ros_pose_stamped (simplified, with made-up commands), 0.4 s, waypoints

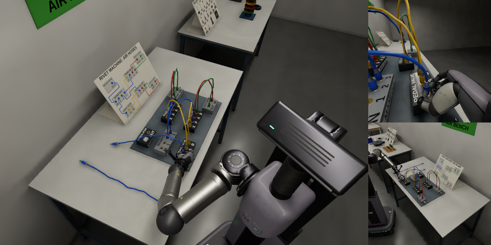R 53 -469 48, -17 -72 -67, -98 20 4, 5, tips 20 28 90, 15 53 91, 6 38 53, -8 37 47. Base. Camera 511 87 1118, -41 -51 -76, -80 59 4
pose: {position: {x: 0.0534, y: -0.4685, z: 0.0483}, orientation: {x: 0.583, y: -0.704, z: 0.243, w: 0.325}}
gripper: {position: 0.0050}
thumb: {thumb_x: 0.0203, thumb_y: 0.0277, thumb_z: 0.0899}
index: {index_x: 0.0150, index_y: 0.0530, index_z: 0.0913}
middle: {middle_x: 0.0056, middle_y: 0.0377, middle_z: 0.0529}
ring: {ring_x: -0.0084, ring_y: 0.0367, ring_z: 0.0472}
base: {forward: 0.0000, left: 0.0000, turn_left: 0.000}

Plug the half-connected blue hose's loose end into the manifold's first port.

pose: {position: {x: 0.0451, y: -0.4025, z: 0.0544}, orientation: {x: 0.581, y: -0.704, z: 0.245, w: 0.326}}
gripper: {position: 0.0163}
thumb: {thumb_x: 0.0156, thumb_y: 0.0193, thumb_z: 0.0910}
index: {index_x: 0.0138, index_y: 0.0589, index_z: 0.0913}
middle: {middle_x: 0.0057, middle_y: 0.0371, middle_z: 0.0606}
ring: {ring_x: -0.0083, ring_y: 0.0350, ring_z: 0.0539}
